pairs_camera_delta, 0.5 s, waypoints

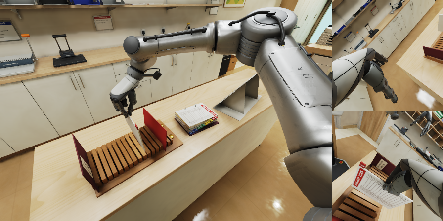R -154 13 551, 0 79 62, -81 36 -46, 0, tips 17 44 134, 18 57 136, 7 48 70, -11 45 62. L -573 66 252, 0 79 62, 25 60 -76, 104, tips 9 10 133, 25 -112 135, 6 -113 135, -11 -113 131. Base. Head -14 38. Camera 587, 0 -79 -62

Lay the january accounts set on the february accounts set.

R: position x=+30 y=-113 z=-72 rotation rx=+7.0 ry=-3.0 rz=-4.7 thumb thumb_x=+7 thumb_y=+43 thumb_z=-25 index index_x=+9 index_y=-43 index_z=-28 middle middle_x=+0 middle_y=+0 middle_z=-2 ring ring_x=+0 ring_y=+2 ring_z=-2 | L: position x=+0 y=+0 z=+0 | base forward=+0 left=+0 turn_left=+0.0
